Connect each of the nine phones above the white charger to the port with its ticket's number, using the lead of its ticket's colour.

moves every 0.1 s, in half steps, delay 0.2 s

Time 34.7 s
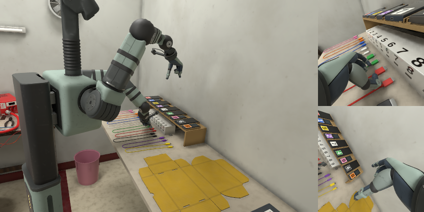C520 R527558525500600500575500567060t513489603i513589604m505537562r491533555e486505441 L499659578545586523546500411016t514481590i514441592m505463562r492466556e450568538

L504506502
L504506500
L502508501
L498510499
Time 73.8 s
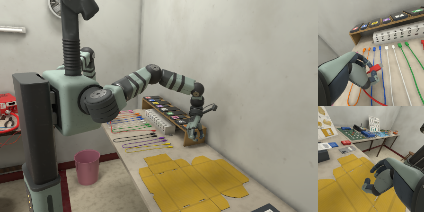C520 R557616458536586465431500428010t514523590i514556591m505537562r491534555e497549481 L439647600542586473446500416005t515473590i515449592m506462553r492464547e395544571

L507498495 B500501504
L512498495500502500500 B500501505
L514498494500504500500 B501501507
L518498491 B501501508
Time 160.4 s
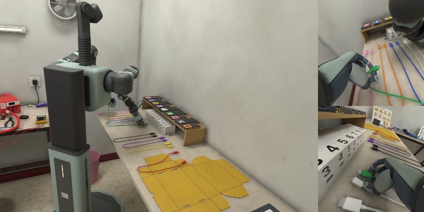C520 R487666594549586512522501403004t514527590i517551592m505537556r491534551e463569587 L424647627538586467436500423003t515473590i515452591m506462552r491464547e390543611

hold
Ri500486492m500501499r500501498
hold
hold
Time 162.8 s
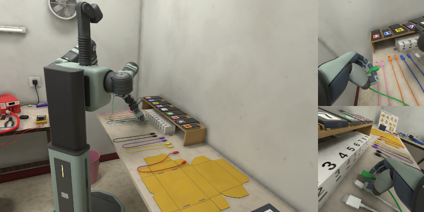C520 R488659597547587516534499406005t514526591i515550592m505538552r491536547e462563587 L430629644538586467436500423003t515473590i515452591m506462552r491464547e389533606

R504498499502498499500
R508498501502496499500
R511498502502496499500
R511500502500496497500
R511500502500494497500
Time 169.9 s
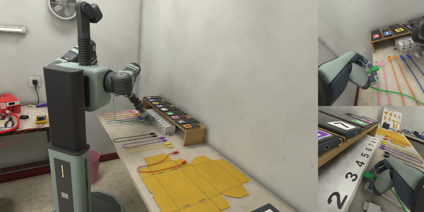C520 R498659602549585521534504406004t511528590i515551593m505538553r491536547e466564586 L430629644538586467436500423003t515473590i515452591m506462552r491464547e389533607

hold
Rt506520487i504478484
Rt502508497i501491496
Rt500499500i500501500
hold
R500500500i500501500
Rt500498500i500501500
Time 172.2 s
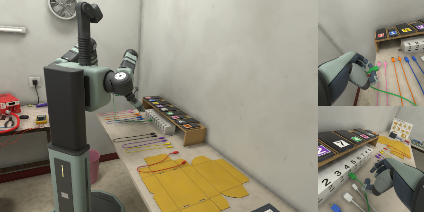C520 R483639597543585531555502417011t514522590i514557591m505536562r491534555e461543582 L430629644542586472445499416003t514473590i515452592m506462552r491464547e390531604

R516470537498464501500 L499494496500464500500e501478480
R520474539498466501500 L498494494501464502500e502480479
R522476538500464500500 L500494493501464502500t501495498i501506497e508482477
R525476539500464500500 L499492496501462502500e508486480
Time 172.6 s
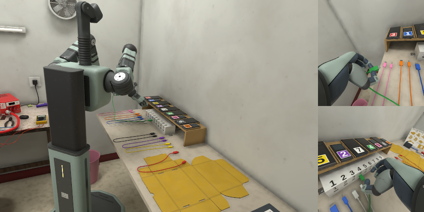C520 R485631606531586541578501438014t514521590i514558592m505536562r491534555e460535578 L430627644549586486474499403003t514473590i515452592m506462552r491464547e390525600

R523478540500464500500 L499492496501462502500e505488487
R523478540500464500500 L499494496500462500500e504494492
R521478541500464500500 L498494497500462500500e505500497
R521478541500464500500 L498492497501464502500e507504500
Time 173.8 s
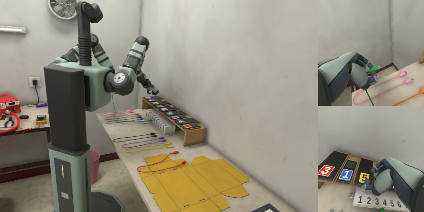C520 R499617633494586550599501512014t514521590i514558592m505536562r491534555e478522566 L430624643543587525553499415003t514473590i515452592m506462552r491464547e396524595

L497460495
R496496498502500499500 L495472496
hold
hold
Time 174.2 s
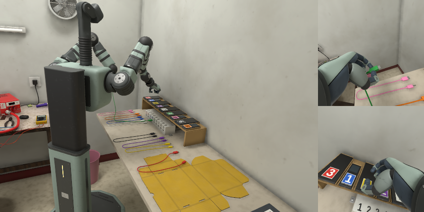C520 R502615638487587548597500526014t514521590i514558592m505536562r491534555e483521563 L430617642538587532564500423003t514473590i515452592m506462552r491464547e396522593

hold
hold
hold
R495498496 L496498498
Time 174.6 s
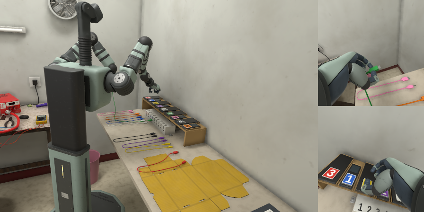C520 R501615638487587549597500525014t514521590i514558592m505536562r491534555e483521563 L430617642538587531564499423003t514473590i515452592m506462552r491464547e395522592

L494498499
hold
R497498500 Lt502495498
hold
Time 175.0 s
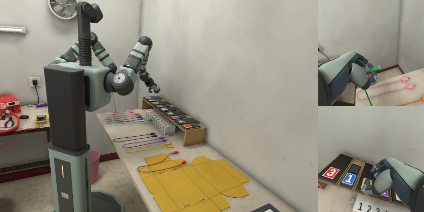C520 R501615638488586549597500525014t514521590i514558592m505536562r491534555e483521563 L429617642538587531564499423003t514473590i515452592m506462552r491464547e395522592

hold
hold
B497496498
B492487494
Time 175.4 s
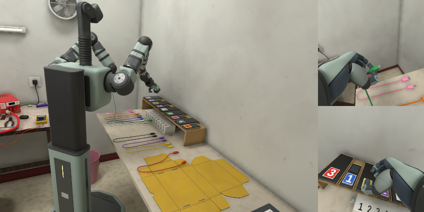C520 R501615638488587549597500525014t514521590i514558592m505536562r491534555e483521563 L429617642538587531564499423003t516473590i515452592m506462552r491464547e395522593

B485477489
B479468484
B474461480
B470455477
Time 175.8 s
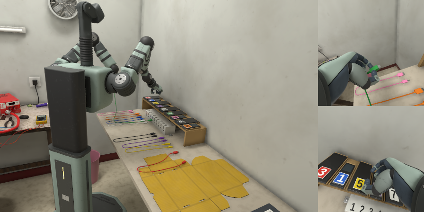C520 R508615630489587548597499523014t514521590i514558592m505536562r491534555e487521557 L436617636540587530562499422003t516473590i515452592m506462552r491464547e400521588

B467450474
B465447473
B465446473
B465447473
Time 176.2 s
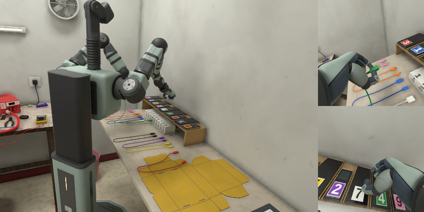C520 R528614605492587549599500517014t514521590i514558592m505536562r491534555e504521532 L457617615541587528557499418003t516473590i515452592m506462552r491464547e419521569

B466450474
B469454476
B474460479
L494500503 B479467483
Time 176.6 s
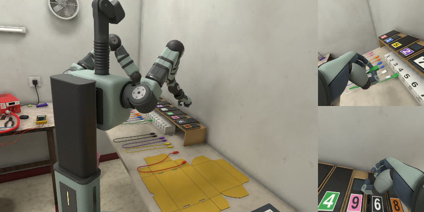C520 R554615567496586550600500508014t514521590i514558592m505536562r491534555e521521501 L485616584543587524549500413003t516473590i515452592m506462552r491464547e439522545

B484475488
B490484493
B496494497
hold
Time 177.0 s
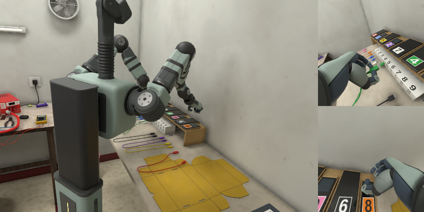C520 R566615547499586550600500503014t514521590i514558592m505536562r491534555e531522481 L497616567544587522545500411003t516473590i515452592m506462552r491464547e452522528

hold
B500499500
hold
hold
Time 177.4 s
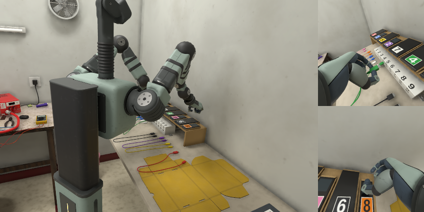C520 R566615548499587550600500503014t514521590i514558592m505536562r491534555e532522479 L497617568545587522545499411003t516473590i515452592m506462552r491464547e453522527

hold
hold
hold
L486500509500498500500
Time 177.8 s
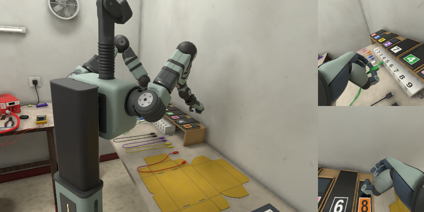C520 R567614546499586550600500503014t514521590i514558592m505536562r491534555e532521478 L498616566544587522545500411003t516473590i515452592m506462552r491464547e453521526

L474498517500494500500
L459498528500490500500
L447498538501488499500
L436500547501486499500t499495499i501506496
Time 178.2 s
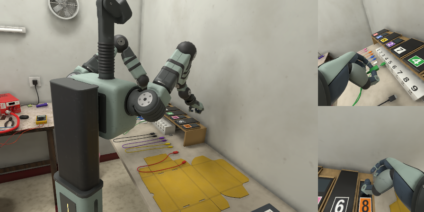C520 R567615547499587550600500503014t514521590i514558592m505536562r491534555e532521478 L496617569544587523547500412003t516473590i515452592m506462552r491464547e452521527

L428500554500484500500
L428498554500484500500
L429498552500484500500
L436498545500486500500
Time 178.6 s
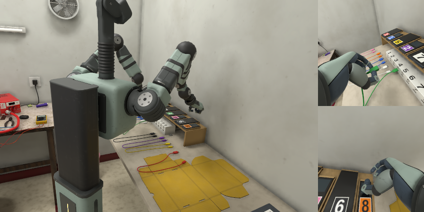C520 R567615547499587550600500503014t514521590i514558592m505536562r491534555e532521478 L480617581541587528557500418003t515473591i515453591m506462552r491464547e445520533

L446498540500488500500
L456498531501490501500
L467498524503492500500
L481498512
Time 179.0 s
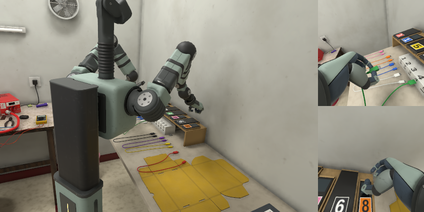C520 R567614547499587550600500503014t514521590i514558592m505536562r491534555e532521478 L467617591538587532565499424003t515473591i515453591m506462552r491464547e436520539

hold
hold
hold
hold
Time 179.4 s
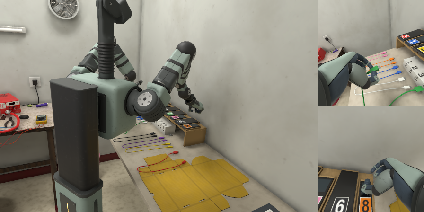C520 R567614547499587550600500503014t514521590i514558592m505536562r491534555e532521478 L464617593537586534567500426003t515473591i515453591m506462552r491464547e434520541

Lt501494497
B499500498
B495498487
B488495469
L501496493500500500500 B481492453
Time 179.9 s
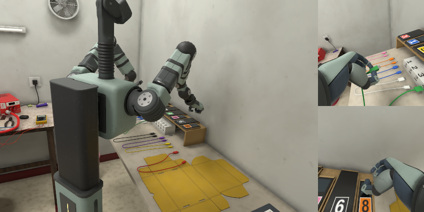C520 R567614546499587550600500503014t514521590i514558592m505536562r491534555e532521478 L464617593537586534567500426003t515473591i515453591m506462552r491464547e434520540

B476491443
B475490440
B478491445
B483493457
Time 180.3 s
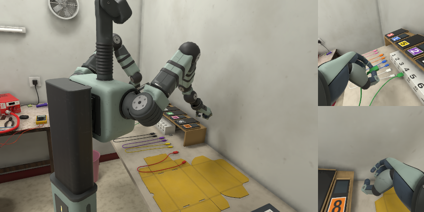C520 R577615522506587550599500490014t514521590i514558592m505536562r491534555e533521458 L481617582541587528557500418003t515473591i515453591m506462552r491464547e444520533

B490496474
hold
hold
hold
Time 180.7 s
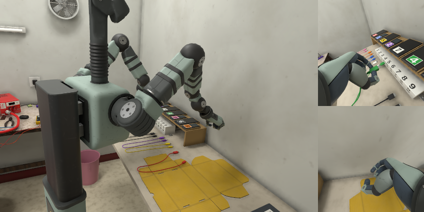C520 R583614494512586549597500476014t514521590i514558592m505536562r491534555e532522438 L497616566545587523545500411003t515473591i515453591m506462552r491464547e454520524

hold
hold
hold
hold
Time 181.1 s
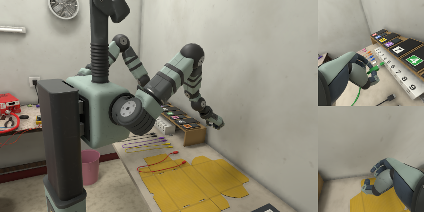C520 R584615496512587548597500477014t514521590i514558592m505536562r491534555e532521438 L496617568545587522545500411003t515473591i515453591m506462552r491464547e454520524

hold
L506512505501500503500
R498498499 L513526509t501491495i502508495m500500501
L525542513502500505500t501487493i502511493
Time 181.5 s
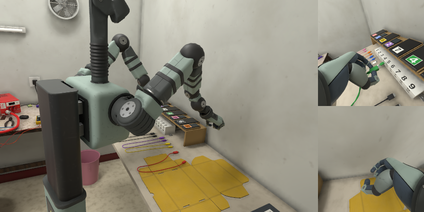C520 R583614495512586549597500476014t514521590i514558592m505536562r491534555e532521438 L496617567545587523545500411003t515473591i515453591m506462552r491464547e454520524

L534554517503500508500
L543556522503500508500t501487494i501512493
L548552524503500508500m500500499
L543542522
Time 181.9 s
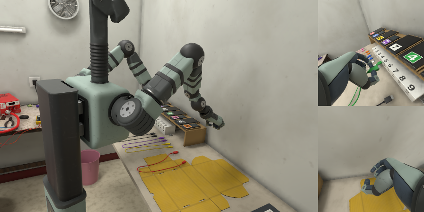C520 R583614495512587549597500476014t514521590i514558592m505536562r491534555e532521438 L501624570542588523545502411003t515473590i517453591m506462553r491464547e462529525

L536530518
L527520513i502513492
L519512507
L507506504
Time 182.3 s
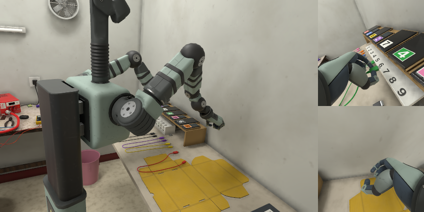C520 R584615495512587549597500476014t514521590i514558592m505536562r491534555e532521438 L510635575537590525545506411003t515472590i516452592m506462552r491464547e471540525

hold
hold
hold
hold
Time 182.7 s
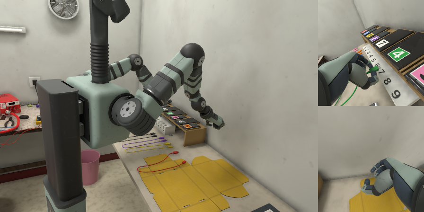C520 R583614495512587549597500476014t514521590i514558592m505536562r491534555e532521438 L514638577537589525545506411003t515473591i515452592m506462552r491464547e472543525

hold
L502498501
L505498503501498498500
L507500504
L507500504502500496500
L507500504
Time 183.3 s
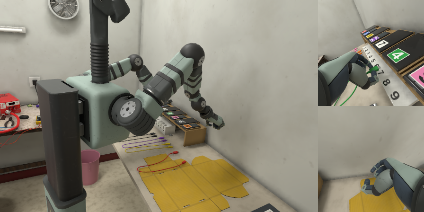C520 R583614495512587549597500476014t514521590i514558592m505536562r491534555e532521438 L515638578538589525546506411003t515473591i515452592m506462552r491464547e472544525

L507498504500500496500
L507498504
L505500503501500498500
L505500503501498498500
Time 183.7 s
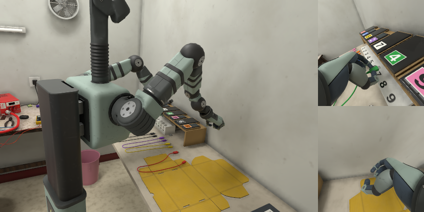C520 R583614495512587549597500476014t514521590i514558592m505536562r491534555e532521438 L517638579540588526546505411003t515473591i515452592m506462552r491464547e473545526

L507498504502498496500
L508498502502500496500
L507500504
L507500504501500498500
